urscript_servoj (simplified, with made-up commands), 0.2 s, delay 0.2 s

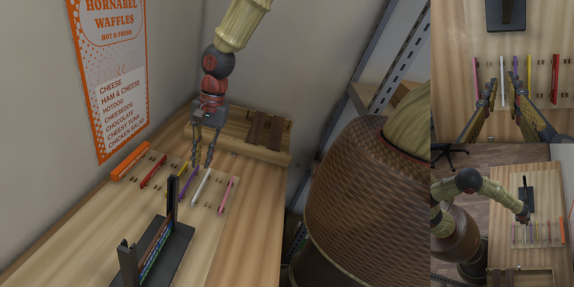R joints -21 23 38 96 18 23 78, 489 216 149, -4 11 -99, 96 29 -1, 19. Torso joints 415. Camera 210 656 574, 40 -72 -57, -82 -56 13
servoj([-0.3728, 0.4050, 0.6668, 1.6802, 0.3174, 0.4005, 1.3529])
rq_move(218)
set_torso([0.415])

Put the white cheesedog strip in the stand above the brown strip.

servoj([-0.3183, 0.5218, 0.7403, 1.5914, 0.3937, 0.3039, 1.2149])
